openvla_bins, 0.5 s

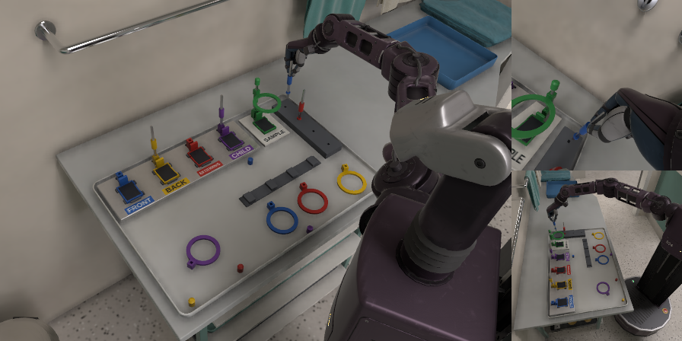R 96 -267 1262, -17 70 69, -61 -63 49, 0, tips 13 33 104, 13 48 105, 5 36 59, -8 34 53, -18 33 48. Base. Camera 1684, 7 -65 -76

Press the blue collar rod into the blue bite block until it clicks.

129 125 124 128 128 128 0 128 128 128 128 128 128 128 128 128 128 128 128 128 128 128 128 128 128
